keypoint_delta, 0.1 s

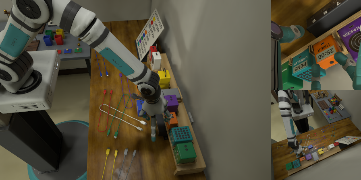R 108 730 430, 22 97 3, 97 -23 12, 69, tips 0 -42 147, 108 -35 133, 25 34 146, -25 34 147, -112 -37 130. Base. Camera 906, 1 78 63, 100 -1 0

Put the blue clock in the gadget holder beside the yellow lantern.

R457501523491500500501501500t500500500i505499495m500500500r500500500l500500500 B500500500
